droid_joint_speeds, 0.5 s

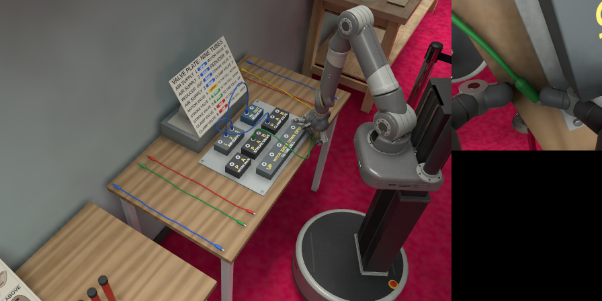R joints 54 41 2 137 50 -6 -42, 274 -293 847, 2 -10 -99, 55 -83 10, 27, tips 0 -27 158, 30 124 157, 0 23 158, -30 125 157. Torso joints 863. Base. Camera 625 1178 2344, 3 -67 -74, -100 -6 0

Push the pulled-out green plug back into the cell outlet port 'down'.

[0.00, 0.00, -0.01, 0.00, 0.00, 0.02, -0.01, 0.90, 0.000, 0.013, 0.000, 0.000, 0.000, 0.000, 0.000, -0.014, 0.000, 0.000, 0.000, 0.000, 0.000, 0.000, 0.000, 0.000]
